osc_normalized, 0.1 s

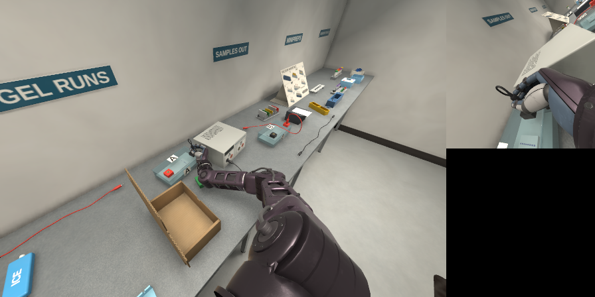R 599 -432 107, 100 6 -3, 6 -100 1, 8, tips 12 28 105, 21 48 105, 6 48 105, -8 36 47, -18 35 42. Base. Head -50 40. Camera 105 -68 614, 49 -58 -65, -77 -64 0

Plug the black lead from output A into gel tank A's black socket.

[-0.003, -0.002, -0.020, 0.000, 0.000, 0.000, 1.00, 0.004, 0.046, -0.024, -0.010, -0.025, -0.012, -0.002, -0.017, -0.010, 0.000, 0.000, 0.000, -0.002, 0.000, 0.007, 0.000, 0.000, 0.000, 0.000, 0.000]
